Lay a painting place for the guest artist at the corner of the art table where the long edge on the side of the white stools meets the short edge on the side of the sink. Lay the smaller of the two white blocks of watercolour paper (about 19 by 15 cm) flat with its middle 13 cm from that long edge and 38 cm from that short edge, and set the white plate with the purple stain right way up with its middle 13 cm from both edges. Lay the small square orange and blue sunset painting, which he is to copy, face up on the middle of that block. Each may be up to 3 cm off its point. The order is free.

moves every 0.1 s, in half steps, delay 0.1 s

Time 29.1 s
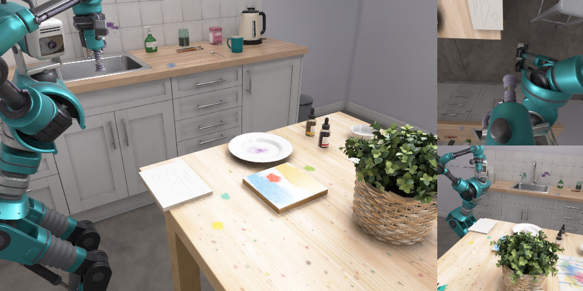C528 R427556455504600498429501430040e387538403

hold
R508510495
R521524490500500498500
R540544480499500494500
R553562472497500488500
R561574470497500486500
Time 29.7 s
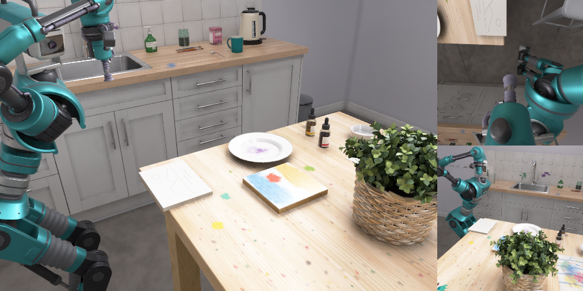C528 R434564452507600497429503430040e390541401

R565578467496500484500
R563582467494500481500
R561584470494500481500
R557586472496500480500
R555590472496500480500
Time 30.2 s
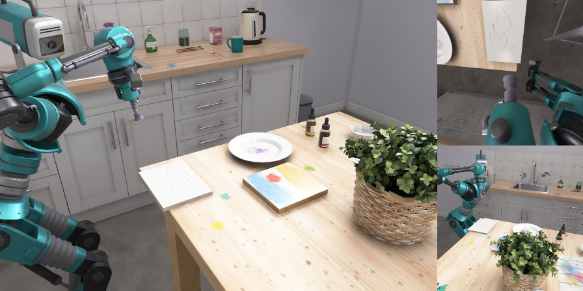C528 R451587443523597493430512430040e396553393

R549590473496500482500
R542590478497500486500
R531576485497500490500
R519556490497500492500
R509532493
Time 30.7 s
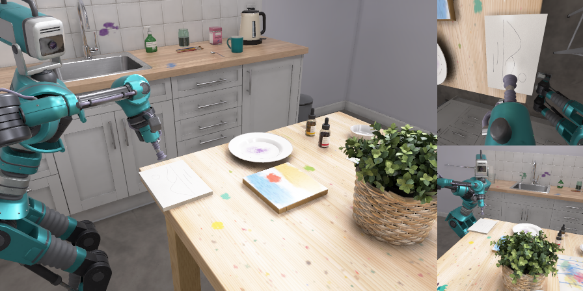C528 R462610437535593490432518429040e400562390

hold
R500502500
hold
R500500500500500500460
R500508500501500506500
R500520502504500518500
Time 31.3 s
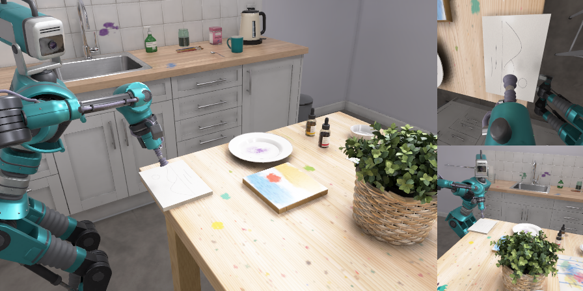C528 R463613437536593490432519429040e400562390

R502530502507500525500
R502534500509500527500
R500534500506500523500
R500530500506500517500
R500524500503500512500
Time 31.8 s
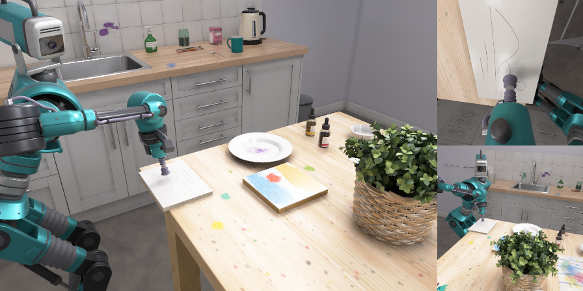C528 R463620437516599495429508430000e407566390

R500518500
R500512500
hold
hold
R498492500500500500500
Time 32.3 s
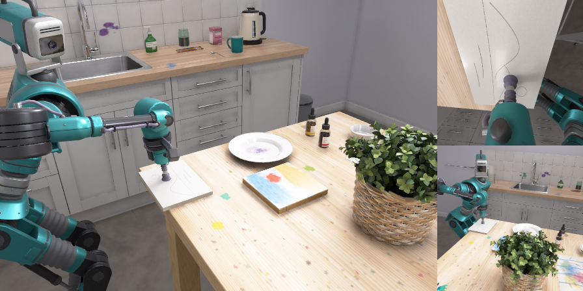C528 R464624437511599497429506430000e409567390

R500474498
R515452486500500500500
R531440473e502502500
R551448453500500502500e512510501
R568464437500500502500
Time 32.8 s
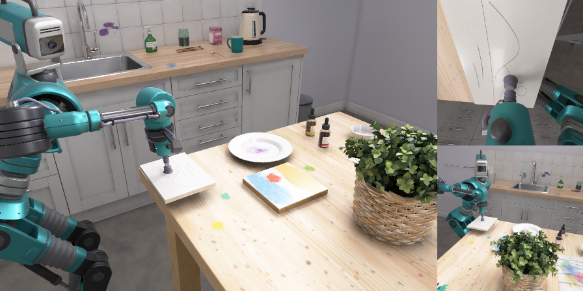C528 R466617435510599497429505430000e409567390

R577482430500500502500
R581492425
R581496425
R577498430
R562502441
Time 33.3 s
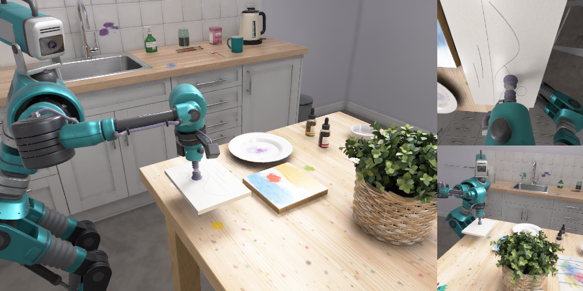C528 R488610414507600499429504430000e418573393

R547504453498502500500e534518519
R540502460e530484523
R541504464e527462527
R548508459500498498500e536458539
R555514452e552470553
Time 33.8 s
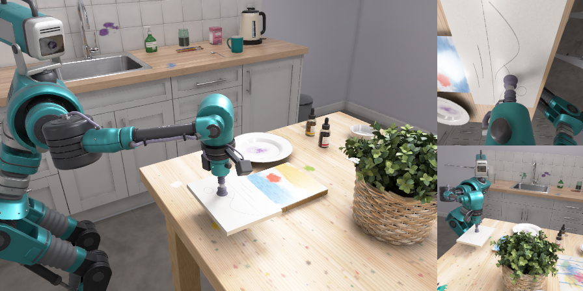C528 R500611402506600499428503430000e429575399

R548520461e549496547
R532522477e531512529
R517518488e516512514
R508508495498500498500e505504506
hold
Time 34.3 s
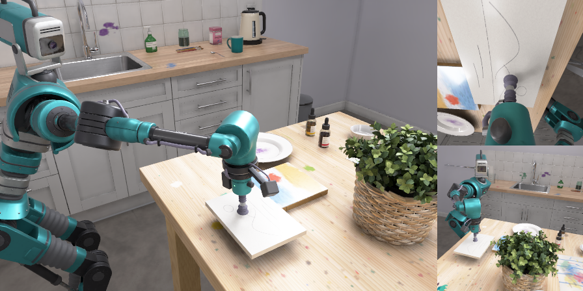C528 R510616392507600499429504430000e439573408

hold
R500512500
R500526500
R500528500
R500522500
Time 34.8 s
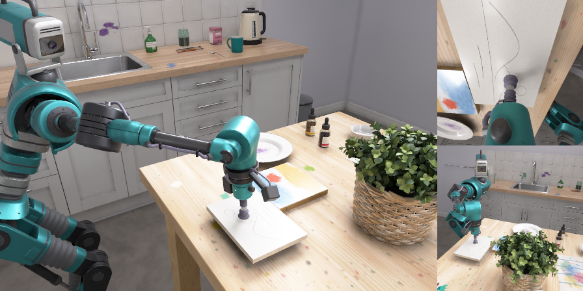C528 R511620392507600498429504430000e439574408

R500518500
R500514500
hold
hold
R500504500500500500530
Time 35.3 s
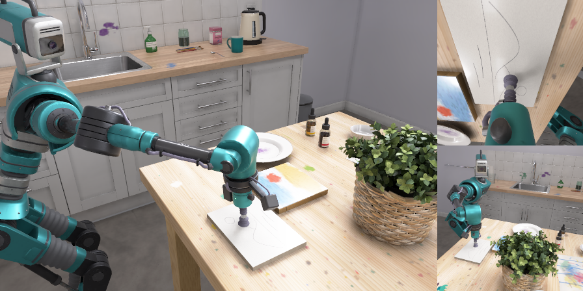C528 R511624392507600498429504430000e439576407

hold
hold
hold
hold
hold
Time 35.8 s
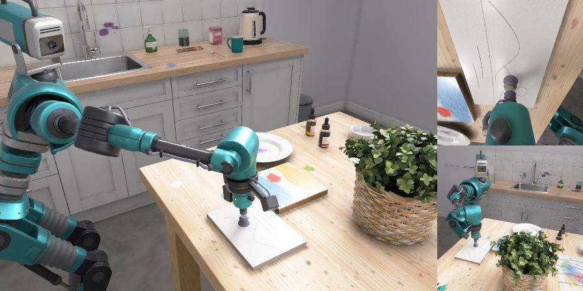C528 R511624392507600498429504430040e439576407

R500500500
hold
R500494500
R500486500
R500470502500500498500
R503454508497500494500
R511446525493500487500
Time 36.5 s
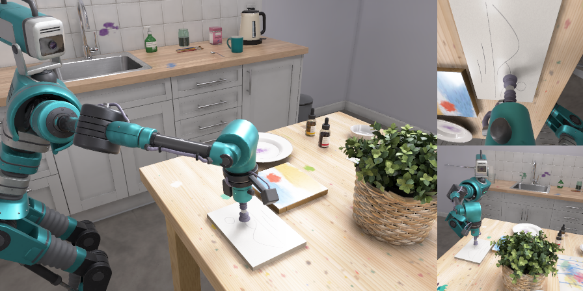C528 R511619392509600498429504430040e439574407

R519446546490500479500
R524456562489500473500
R527474572491500469500
R530488577495500470500
R533496583497498472500
